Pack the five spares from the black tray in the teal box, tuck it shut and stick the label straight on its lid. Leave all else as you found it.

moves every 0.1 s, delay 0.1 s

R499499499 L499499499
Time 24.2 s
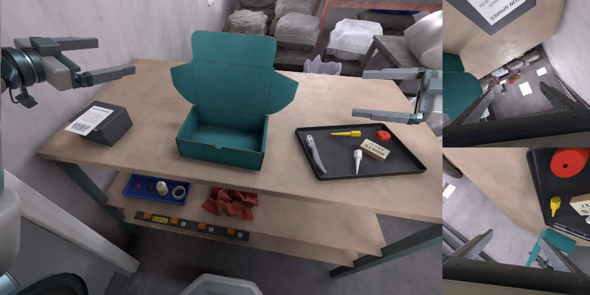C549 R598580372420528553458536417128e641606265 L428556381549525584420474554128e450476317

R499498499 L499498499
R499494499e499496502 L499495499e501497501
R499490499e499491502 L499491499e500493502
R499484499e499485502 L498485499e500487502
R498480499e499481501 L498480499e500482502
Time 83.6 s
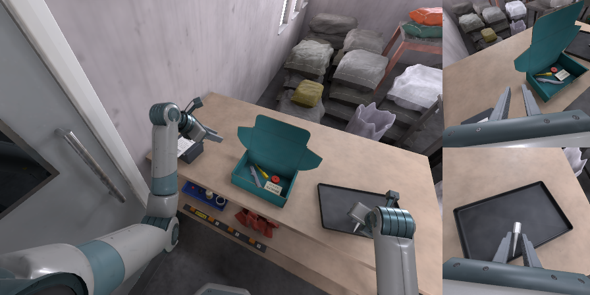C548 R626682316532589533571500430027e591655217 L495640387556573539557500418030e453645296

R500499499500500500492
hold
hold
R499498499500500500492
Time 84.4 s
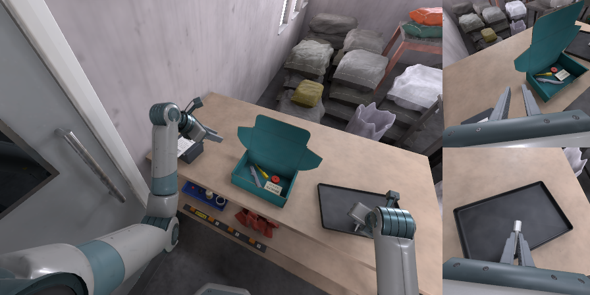C548 R626682316532589533571500430009e590655217 L495640387556573539557500418030e453645295

R499499500500500500500
R499499500500500500497
R499499500500500500497
R499499499500500500497
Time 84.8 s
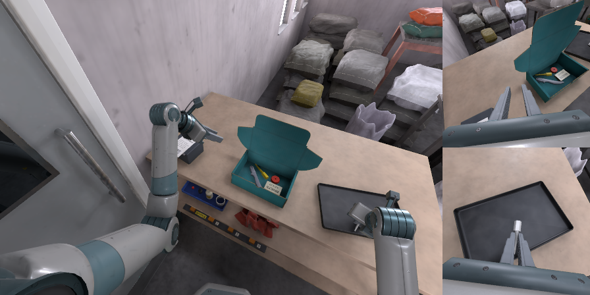C548 R626682316532589533571500430009e590655217 L495640387556573539557500418030e453645295

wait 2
R500488499
R499477500
R493465503500499500500
R483462508500497500500
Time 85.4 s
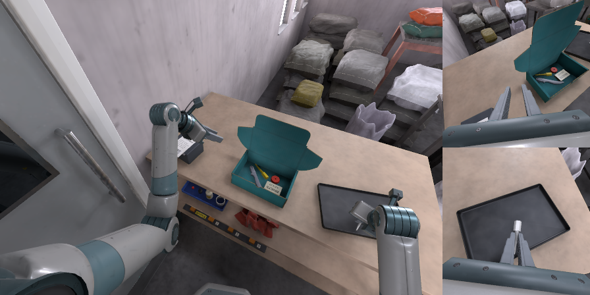C548 R626678317532589533571500430009e591654218 L495640387556573539557500418030e453645296

R467467516499494500500
R453475525499491500500
R442482530499489501500
R437486532499488501500
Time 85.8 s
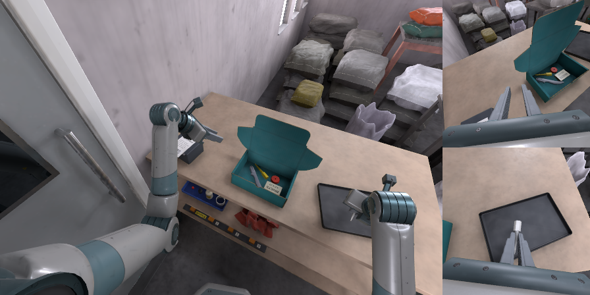C548 R615668323530589535576500435009e592654227 L495640387556573539557500418030e453645296

R436487532499488501500
R436487532499488501500
R437487532499488501500
R437487532499488501500
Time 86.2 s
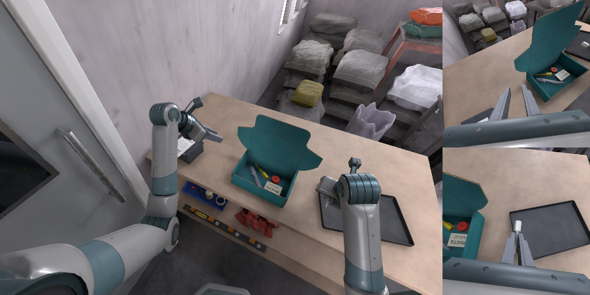C549 R594664334524590537584500446009e585655240 L495640387556573539557500418030e453645295

R439488531499488501500
R441488530499489501500e464496537
R442489529499489501500e452496535
R439490530500489501500e451494533
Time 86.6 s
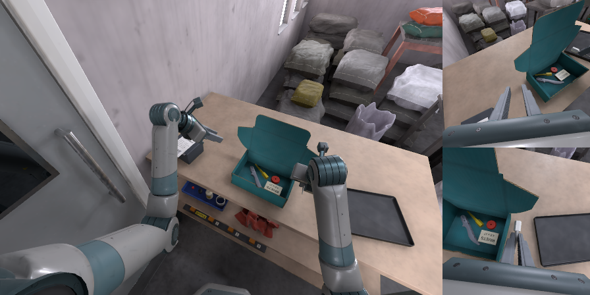C549 R573660345518591538591500458009e576654254 L495640387556573539557500418030e453645295

R437492532500489501500
R436494532500490500497
R437496532500490500500
R437497532500491501500
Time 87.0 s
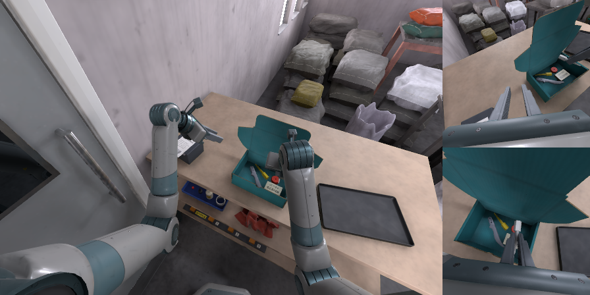C549 R552658356513591540595500470009e561652265 L495640386556573539557500418030e453645295

R440503531500491501500
R444511528500492501500
R456526521500494501500
R471542513500496501500
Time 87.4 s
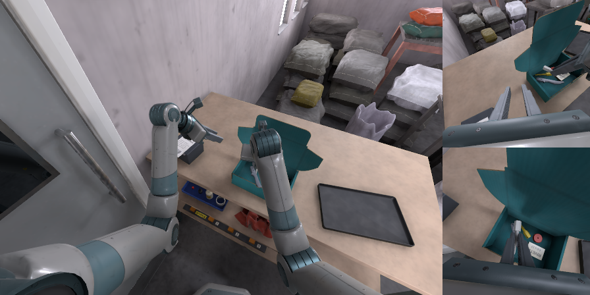C549 R532660366509591540598500479009e550648273 L495640386556573539557500418030e453645295

R485552506
R495553501
R500543499
R501530499
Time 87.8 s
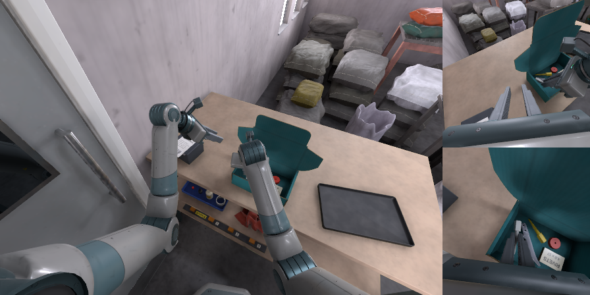C549 R526678369507591540598500482009e547650268 L495640386556573539557500418030e453645295

R501517499
hold
hold
hold
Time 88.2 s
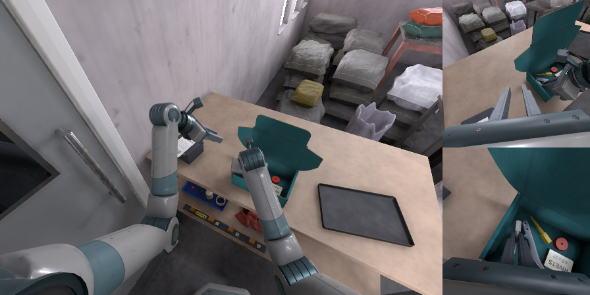C549 R527682369507591540598500482008e548651267 L495640386556573539557500418030e453645295

hold
hold
R500499498500500500512
hold
R500499499
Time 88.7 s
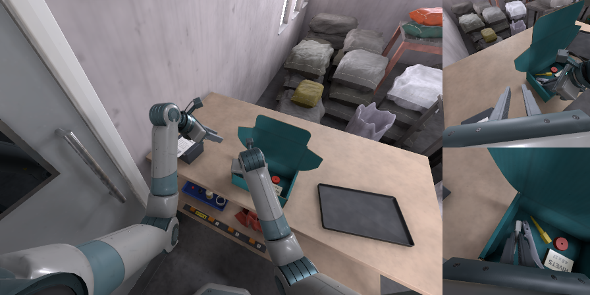C549 R527683369507591540598501482021e548651267 L495640386556573539557500418030e453645295

hold
hold
Re508499505
Re523497511
Re537495516
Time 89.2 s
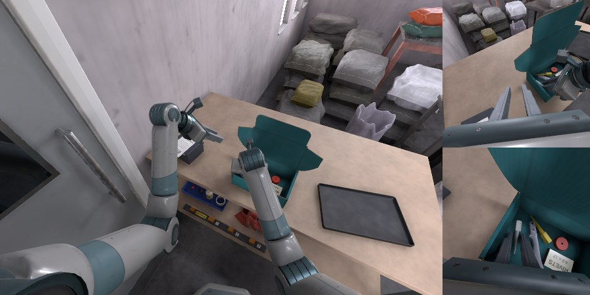C549 R526683369507591540598500482020e548651267 L495640386556573539557500418030e453645295

Re545491520
R501499499e547488523
Re546485524
Re544482525
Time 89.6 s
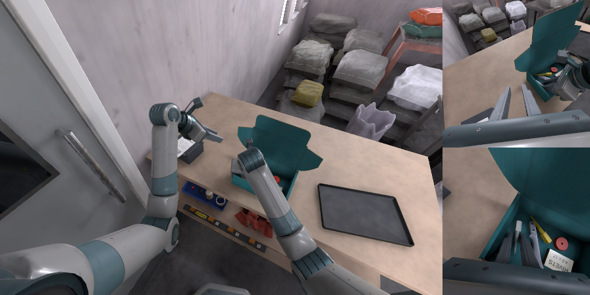C549 R526683369508591541598500482020e561649272 L495640386556573539557500418030e453645295

Re542480526
Re540477527
Re537474528
Re534472528
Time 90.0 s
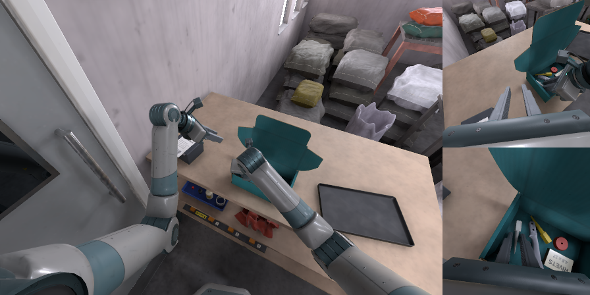C549 R526682369508591541598500481020e576642280 L495640386556573539557500418030e453645295

Re532470528
Re529468528
Re526465529
R500497499499499500509e523465528
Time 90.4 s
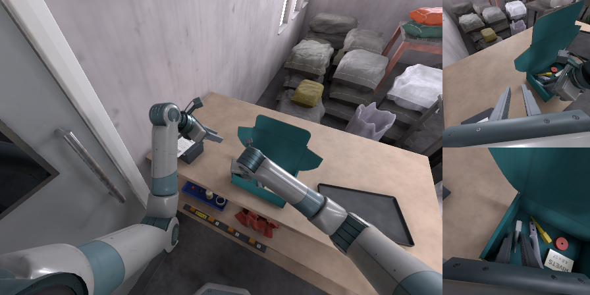C549 R526682369508591541598500482020e587633289 L495640386556573539557500418030e453645295

R500489498e516472522 L500496498500503501500
R499477497e511477518 L501492498500507502500
R498458495e509476518 L502487497500513504500e481487524
R499443494e509473519 L503483496500518505500e470482533
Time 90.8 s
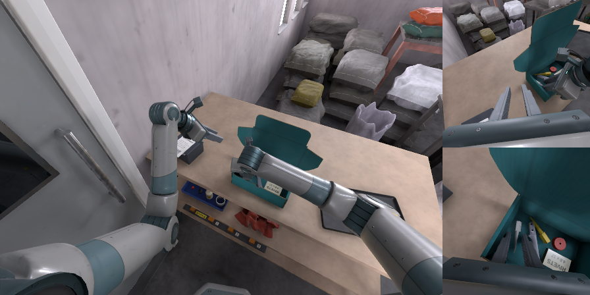C549 R526678369507591540598500482029e594621299 L496639386557574536553501415030e451643298

R504435492500496500500e514471517 L502481495500521506500e459476538
R512435490500492500500e523471512 L501479495500523506500e456471541
R523442488500485500500 L501479495499523506500e455466541
R533451487499480500500 L502479495499523506500e458462540
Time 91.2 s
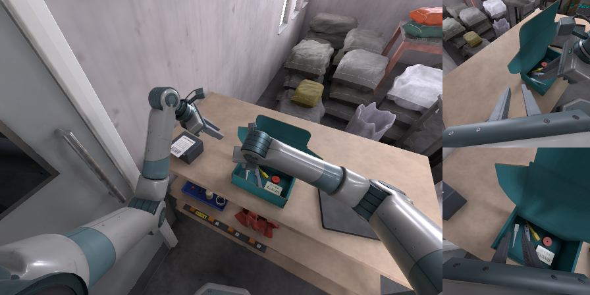C549 R528657366505591541599500488029e602611303 L497633385558578522530504405030e437635311

R539459486499477500500 L503480496499523506500e462459539
R541463486499476500500 L504482497500523506500e467456538
R541465486500476500500 L506485500500523506500e473453537
R540466486500476500500 L507488504500523506500e481451535
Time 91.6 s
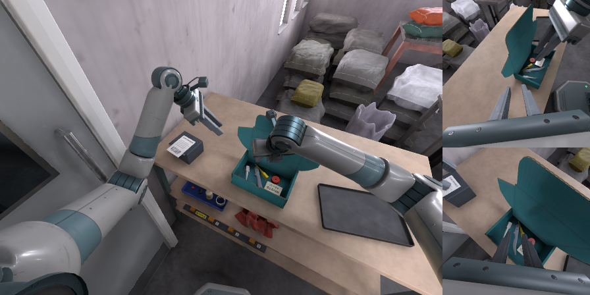C549 R539645362496591540599500511029e616603299 L498627384556582508507504400030e427624321

R487507503500506500500 L501501498499501499500
hold
hold
R491504503 L498500500500500500500
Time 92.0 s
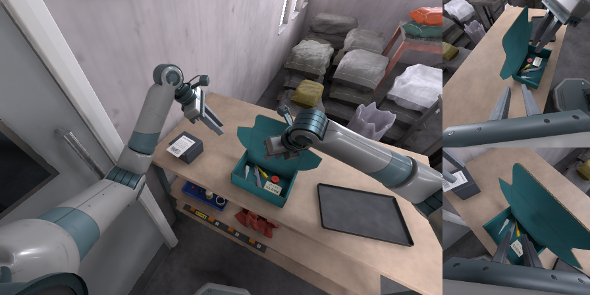C548 R541642362492591540598501517029e619601298 L498627384556582506505504400030e426624322

hold
R501497497500499500500 L503499501501499500500
R506490495500495500500 L510500505500496499500e498495504
R514481491500490500500 L518502511e496489509
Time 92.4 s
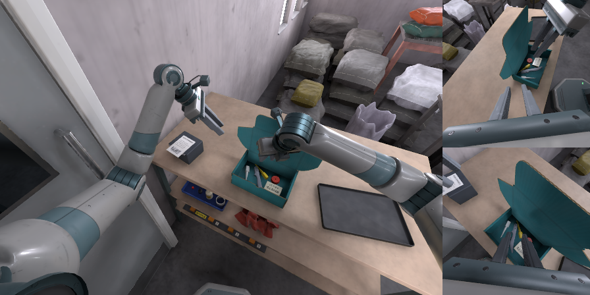C549 R540644362495591540599500513029e617602298 L499627384557582506505504400030e427624321

R524469486501484500500 L523503517500500500500e496478518
R497501500500501500500 L499500499500500500500
hold
hold
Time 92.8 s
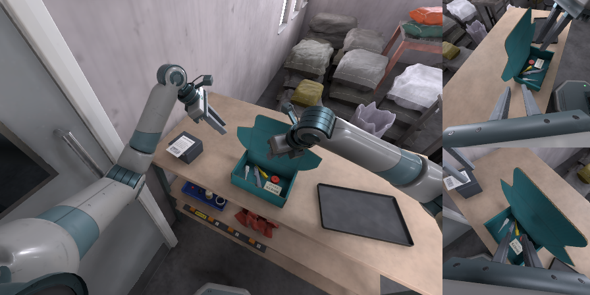C549 R545637360490591540597500523029e624598296 L501627385557582507507504400030e426623322

hold
R499500499 L499499499
hold
B498494495
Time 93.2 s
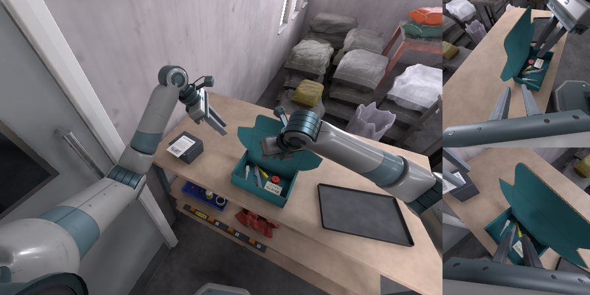C549 R542642361493591540599500517029e620601298 L502628384557582506507503400030e427623322

B493483486
B487470475
B482458465
B479450458
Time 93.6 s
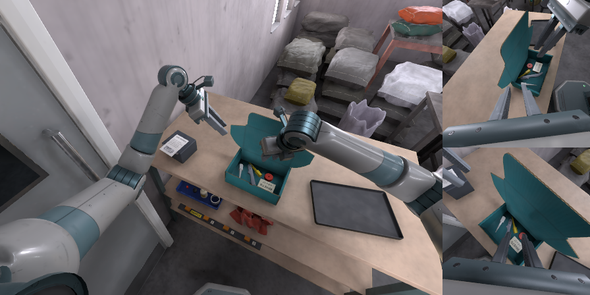C549 R543642360494592539599499517029e623601296 L503629384558582506507503400030e430623320

B477446455
B477446454
B478450457
B482457463
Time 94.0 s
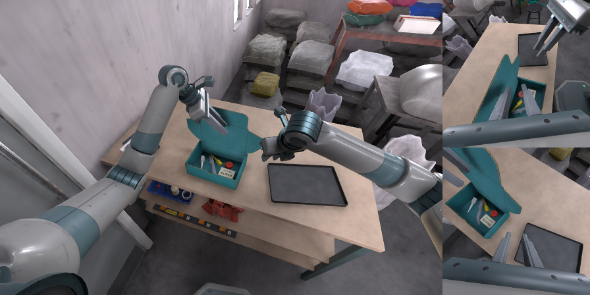C549 R541642361493591540599500517029e622601294 L501628384557582507507503400030e430623321

B486468472
B492480483
hold
hold
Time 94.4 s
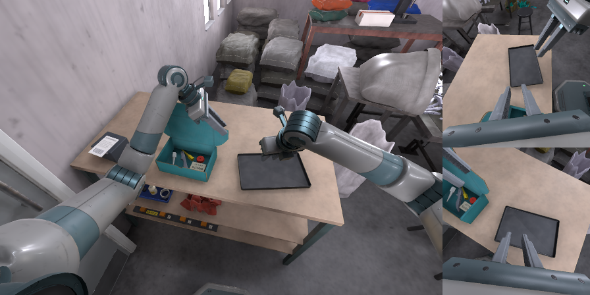C548 R540642362493591540599501517029e617601299 L500628385556582507507504400030e425623323

hold
hold
hold
hold
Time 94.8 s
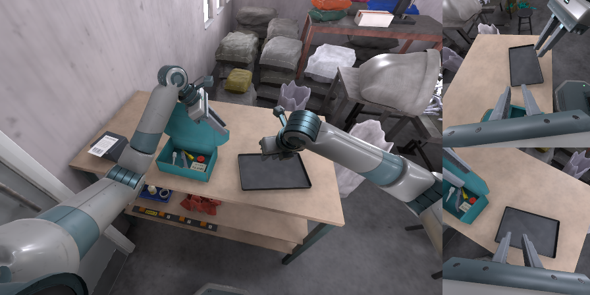C549 R542642361493592540599500517029e621601297 L502628384557582506507503400030e429623321

hold
hold
hold
hold
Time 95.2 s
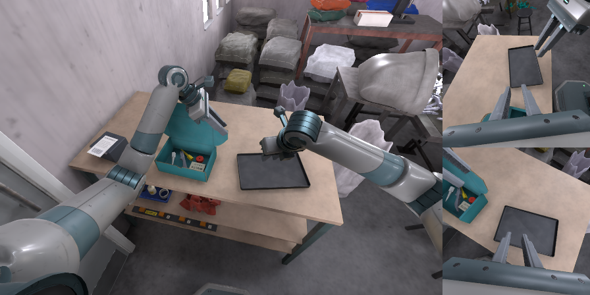C549 R542642361493591540599500517029e619601298 L502628384557582507507503400030e427623322

hold
hold
R495497498500497500500 L491497499500501501500e488493504
R489496497500493500500 L479495501500502501500e472486506
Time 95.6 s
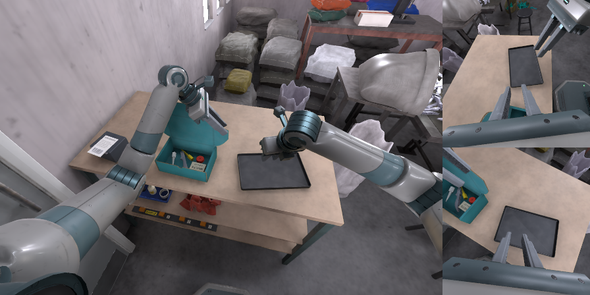C549 R542642361493591540599500517029e620601298 L502628384557582506507503400030e426623322

R480493496500487500500 L460491503500504502500e450475509
R473490494500482500500 L445489505500506502500e434464509
R469489495500479500500 L435487505500507503500e429458507
R468488497500477500500 L432486505499507503500e436459503
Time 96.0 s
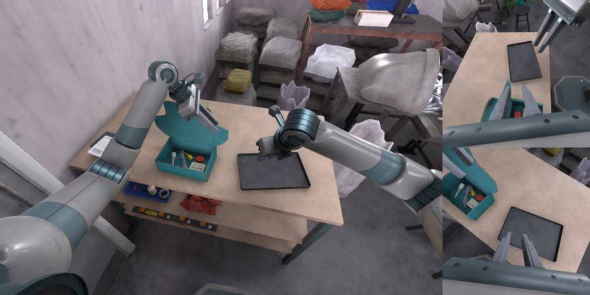C549 R536640360488592539596500529029e618600299 L491626385555583504503503400030e413617324

R468489503500477500500 L432486505499507504500e443459500
R470490509500477500500 L433486506499507504500e454464498
R473491516501477500500 L433487507500507504500e458463497
R474491522501477501500 L433490509500507504500e464464497
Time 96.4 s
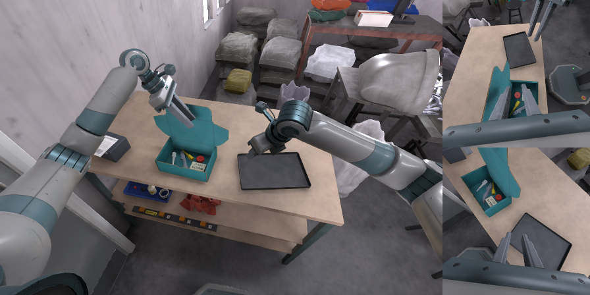C549 R526636361479592534585500553029e615596304 L468622388552586499494503400030e392603324

R476492527500477501500 L434494514500507504500e473468499
R477492532500477501500 L436499519500507504500
R478493536500477500500 L441507526500507504500
R479493538501477500500 L445514532500507504500
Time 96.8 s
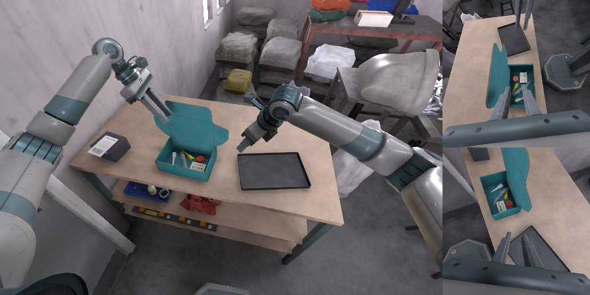C549 R517634370470592527567500574029e609592310 L446620393548588495486502401030e382592323

R480494539501478500500 L454521538500506504500
R481494538501478501500 L462526541500506504500
R483494535501480501500 L470527539500505504500
R485495530501483501500 L475524535
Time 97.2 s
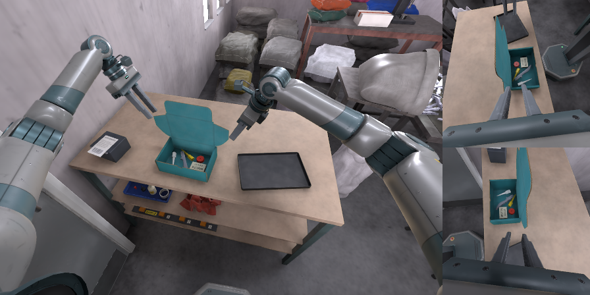C549 R510632383464592517545501589029e599587317 L428626405544589490478501403030e386585329

R489495523501487500500 L482518527501502503500
R493496515501491500500 L488512517501502503500
R496497508 L494506509
R499498502501498500500
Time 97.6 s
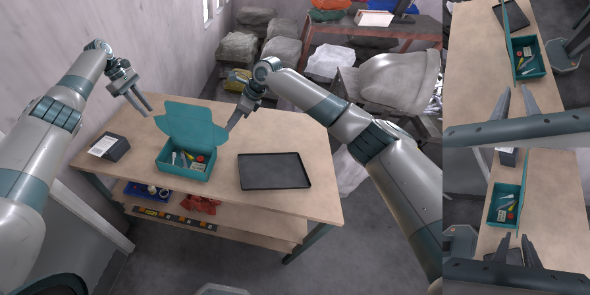C549 R505631392461591511528501596029e589583322 L421634415542590488474500403030e398576337

L501500499
hold
R501499499
hold
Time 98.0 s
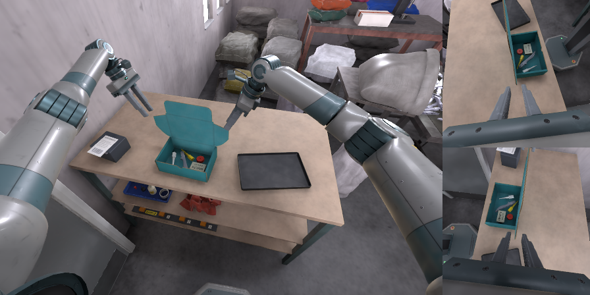C549 R505631393461591511526500596029e588582323 L420635417541591489473500404030e400575339

hold
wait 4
R502499498
hold
hold
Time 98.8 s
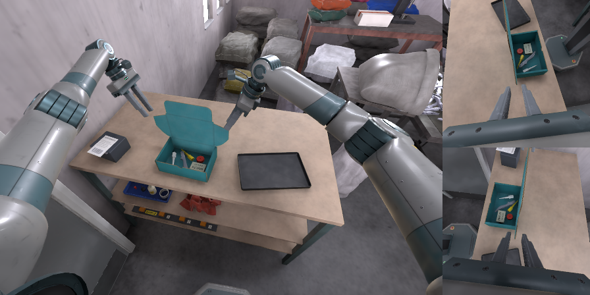C549 R505631393461591511526500596029e588582323 L420635417541591489473500404030e401575339

hold
R498506500500500500488 L505504496500500500488
R494514502 L508510495
R490524503 L512519494
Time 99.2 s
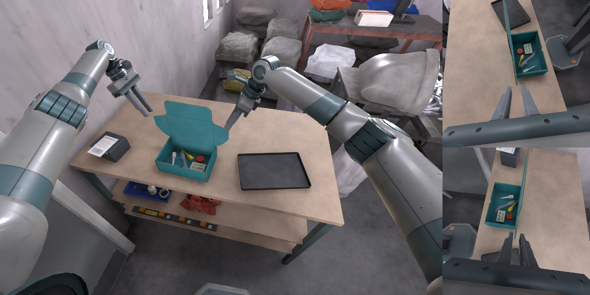C549 R505632393461591511526500596017e588583323 L420635417541591489473500404018e400575339

R488528503 L514524494
R489525501501500500500 L515527494501500500500
R493518500 L514526493
R497509500 L511520494
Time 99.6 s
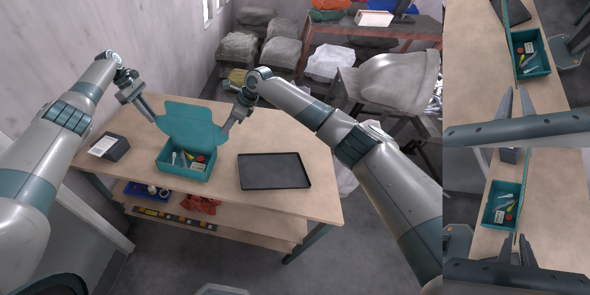C549 R500642395461591511526500596017e582588322 L425645415541591489473500404018e401582337

L508513495
L505507496
hold
hold
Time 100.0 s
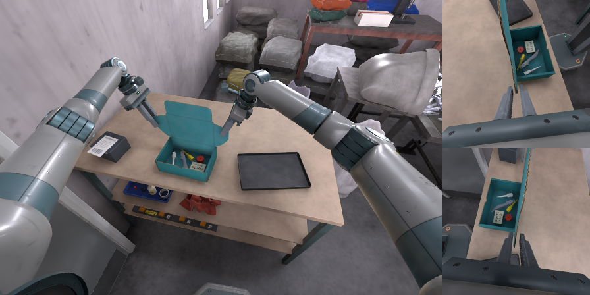C549 R500643395461591511526500596017e582588322 L427649415541591489473500404018e401585336

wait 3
R501499498 L502498497
L503497496
hold
hold
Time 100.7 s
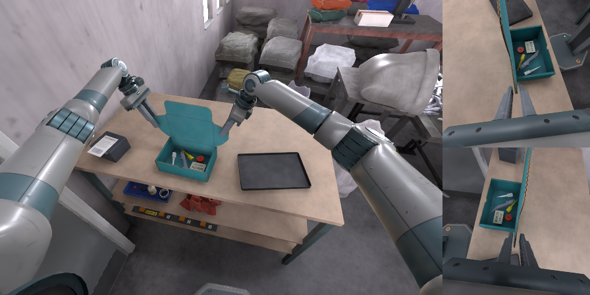C549 R500643395461591511526500596017e582588322 L427649415541591489473500404018e401585336

hold
R501499499500500500494 L502499497500500500494
hold
R501498498500500500496 L502498497500500500496
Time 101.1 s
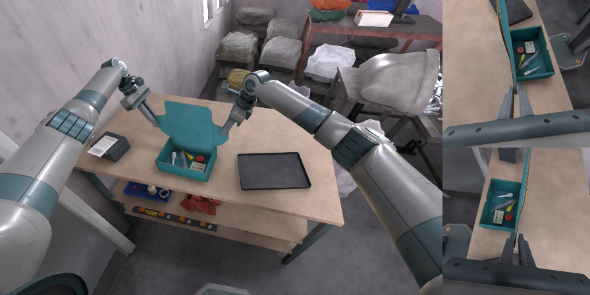C549 R500643395461591511527500596011e582588322 L427649414541591489473500404012e401586336

R501498498
R501498498500500500497 L501498497500500500497
hold
hold
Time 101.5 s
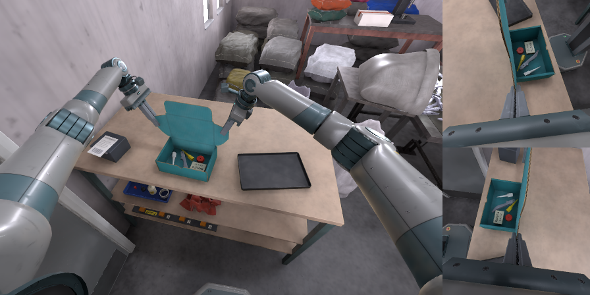C549 R500643395461591511526500596002e582588322 L428649414541591489473500404002e401586336

hold
L501499498500499500500
R500499497501503500504 L500499496500496500500
R500499496501507500500 L500499494501493500500
R499499493502513500500 L499499491502487500500
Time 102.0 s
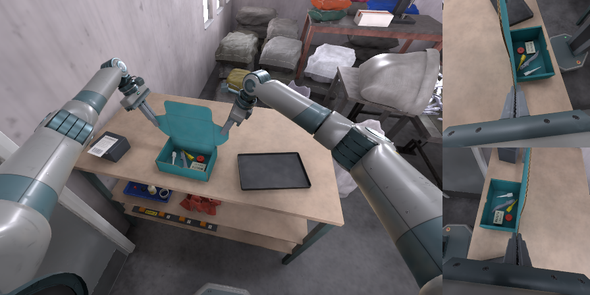C549 R500643394461591512529499596002e582588322 L427649414541591491477501403002e398587334

R498499491502519500500 L499499487502482499500
R497499490502522500500e509506495 L500499485502478499500e464523469
R496499490503524500500 L500499484502476499500
R496499490503524500500 L502499485502476498500
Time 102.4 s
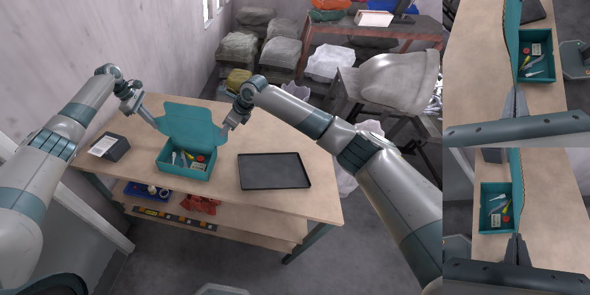C549 R499643392465591522548497588002e585590321 L427649411543590501496503400002e389594326

R496500490503524501500 L503499485502476498500
R495500491503524501500 L504500485502476498500
R494500491503524501500 L504500485502476498500
R493500491503524501500 L504500486502476498500
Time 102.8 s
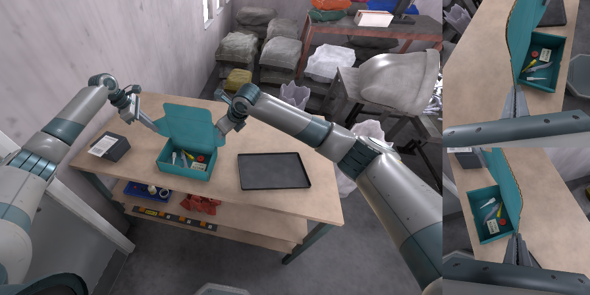C549 R497643390473590534571494571002e586593319 L427649406542589516525505403002e378600315

R493500492503524501500 L505500487502476498500
R493500492503524501500 L506501487502476497500
R493500493503524501500 L507501487502476497500
R492500494503524502500 L508500488502477497500
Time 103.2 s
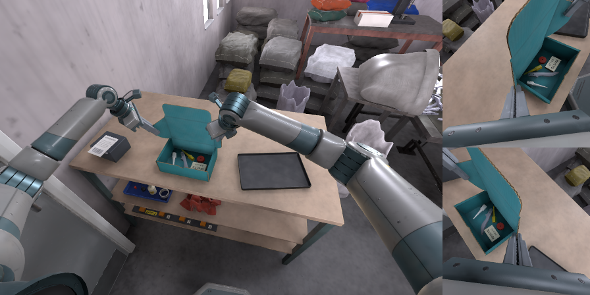C549 R495643387484588545589493544002e580599319 L429650402537587532555507417002e370606303

R492501494503524502500 L508501488501477497500
R492501495503524502500 L509501489501477497500
R492500495503523502500e470507501 L510501490502477496500
R491500496503523502500e469506501 L510501490502477496500
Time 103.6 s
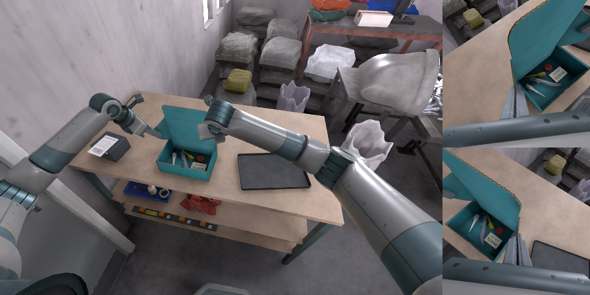C549 R492644386496586551598495517002e571602318 L431650399530585543576506436002e369610298

R491501496503523502500e468506500 L511501491502477496500
R491501496504523502500e466507498 L511501491502477496500
R491501496505523502500e466507497 L512502492503478495500
R491503494509521502500 L511504491507480494500
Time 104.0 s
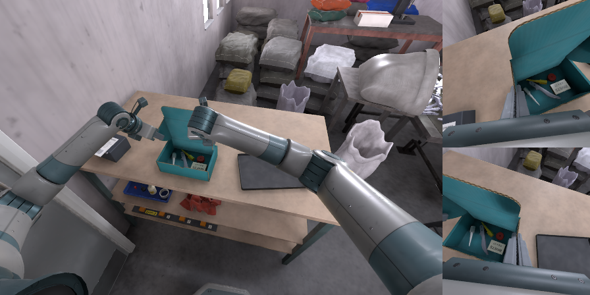C549 R489645385508584554599497489002e561605318 L434651396520583552591503460002e372617294

R492506491513518500500 L509507490511483493500
R493509488518512498500 L506511489516488492500
R494511486521507496500 L503513489519493492500
R495513485523503495500 L501515490522497493500
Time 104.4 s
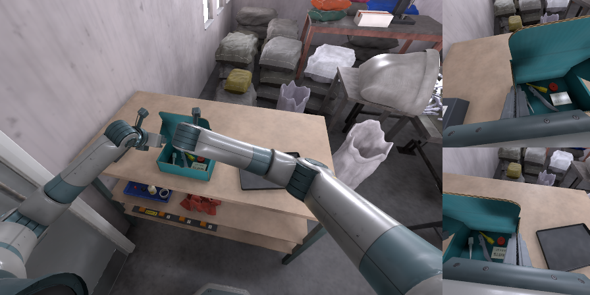C549 R486647382519572566596501471002e555611315 L436654393517571568597500476002e373626283

R496515486523501494500 L501516491522499493500
R497515487521500493500e493515489 L501516492521500494500
R497514490519500494500 L501514493519501495500
R498510493514500495500 L501512494514501497500
